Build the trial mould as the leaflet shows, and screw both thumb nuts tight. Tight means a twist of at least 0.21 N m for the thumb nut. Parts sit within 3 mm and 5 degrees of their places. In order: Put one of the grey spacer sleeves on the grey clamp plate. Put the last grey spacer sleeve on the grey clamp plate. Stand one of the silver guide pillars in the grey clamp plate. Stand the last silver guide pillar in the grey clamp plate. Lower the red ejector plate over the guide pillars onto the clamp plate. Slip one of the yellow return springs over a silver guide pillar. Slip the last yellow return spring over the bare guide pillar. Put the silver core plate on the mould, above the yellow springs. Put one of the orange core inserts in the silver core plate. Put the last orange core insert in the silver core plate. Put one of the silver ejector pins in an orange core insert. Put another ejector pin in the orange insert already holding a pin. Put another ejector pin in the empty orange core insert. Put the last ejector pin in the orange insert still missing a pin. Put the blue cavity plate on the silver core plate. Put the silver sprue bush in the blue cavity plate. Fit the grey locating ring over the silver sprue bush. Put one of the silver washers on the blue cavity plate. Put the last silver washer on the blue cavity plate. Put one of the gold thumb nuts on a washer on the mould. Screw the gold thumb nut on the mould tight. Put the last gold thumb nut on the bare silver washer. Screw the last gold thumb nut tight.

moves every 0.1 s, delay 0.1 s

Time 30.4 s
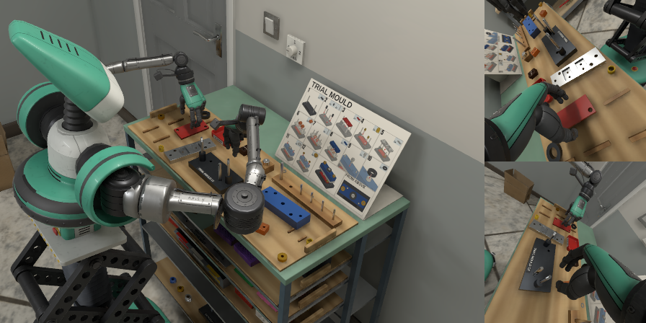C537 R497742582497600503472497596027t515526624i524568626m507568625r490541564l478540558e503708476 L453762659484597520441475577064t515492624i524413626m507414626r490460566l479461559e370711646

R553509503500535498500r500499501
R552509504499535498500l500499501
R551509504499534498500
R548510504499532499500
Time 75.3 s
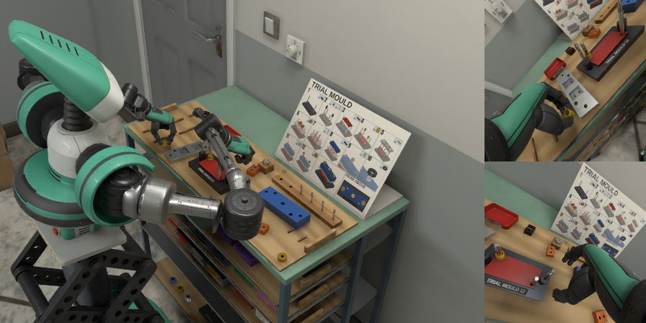C537 R495750574493599511586501551060t515509624i523584625m506585625r490540566l479539560e503711474 L435764625500600500407500464010t515468624i523441625m506445625r490457556l478458551e330707639

R532511451497505499500t500503500m500499500r500500499e484494450 L541471466501483500500t500488497m500505498
R531511451497506498500t500501500m500499500r500500501 L540473466500483500500i499506498
R531511450497506498500l500500501 L540474466500484500500
R531510451497506498500 L541475465500484500500m499506497
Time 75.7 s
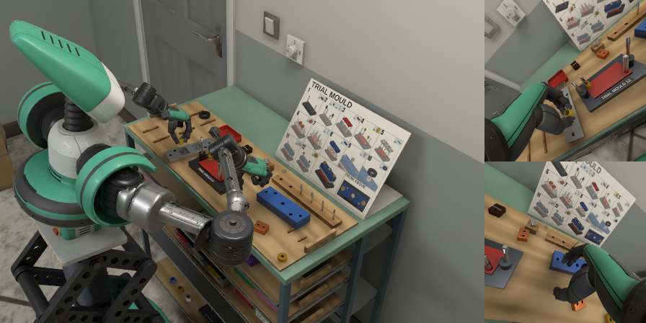C537 R510756552496600507590501543053t515513624i524581625m506582625r490540566l479539559e496709453 L453751610500600499419500441009t516467624i523441625m507444626r490457556l478458551e360709647

R532510451497505498500 L542482463500483501500e584493483
R532511451497505498500 L543489462500482501500e580488474
R531511451497506499500r500500499 L544495461500482500500e573477466
R530511452498506499500 L544499462501482500500e564468461
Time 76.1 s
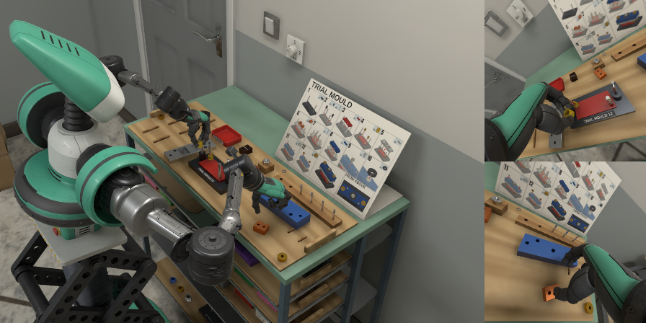C537 R523760532499600503593500536053t515513624i524581625m506581625r490540567l478539560e486706438 L470745595499600499436499423009t516467624i523441625m506445625r490457556l478458551e393706641

R524508460498504499500 L537502468501485500500e550469462
R518506471498503499500 L527505475500489500500e535474467
R509503485499502499500 L516507486500493499500e519486480
L507506495e507495492
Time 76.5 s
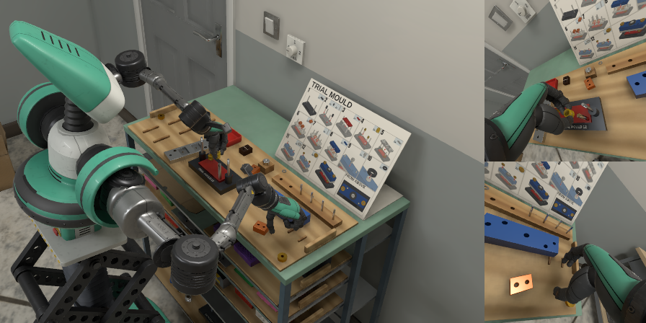C537 R532764517500600500595500531053t515513624i524581625m506581625r490540566l478539560e478703430 L484746583499600500453499412009t516467624i523441625m506445625r490457556l478458551e415695625

L501505500t499491497i499505498m500505498e501501499
Lt499493498i500504499m500504499
R500500500 L499500500
Lt499492498
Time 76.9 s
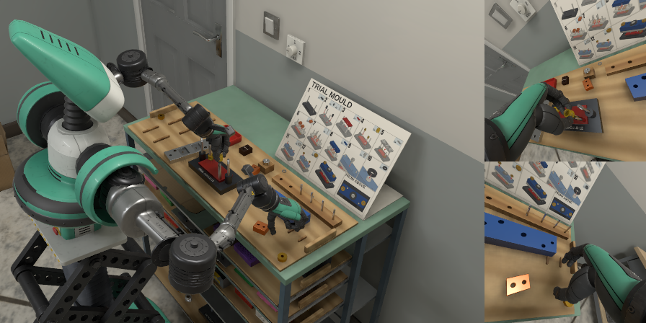C537 R532764516500600500595500530053t515513624i524581625m506581625r490540566l478539560e477703429 L485748583500600500454500411009t515467624i524442625m506444626r490457556l478458551e417693623

Li499504499
hold
hold
L500500499
L500502498502500500500
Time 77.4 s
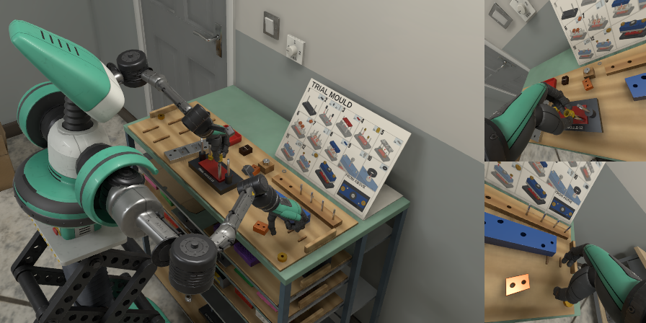C537 R533764516500600500595500530053t515513624i524581625m506581625r490540566l478539560e477703429 L485748583500600500454500411009t515467624i524442625m506444626r490457556l478458551e416693623

L499504496503500501500
L499504496504500501500
L499505498
L499505501
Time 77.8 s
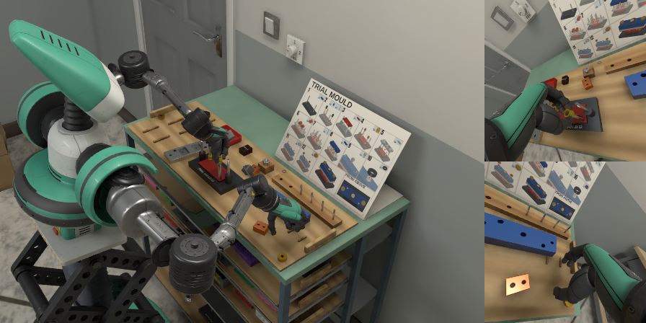C537 R533764516500600500595500530053t515513624i524581625m506581625r490540566l478539560e477703429 L485749581499600503454502411009t515467624i524442625m506444626r490457556l478458551e418694621

L499505502
L499504501
L500504500
L500504499
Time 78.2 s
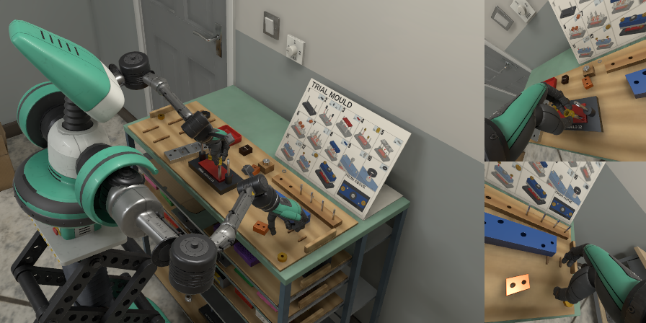C537 R532764516500600500595500530053t515513624i524581625m506581625r490540566l478539560e477703429 L484751582499600504454503411009t515467624i524442625m506444626r490457556l478458551e418694621

L500503499t501492498
hold
hold
L500510500
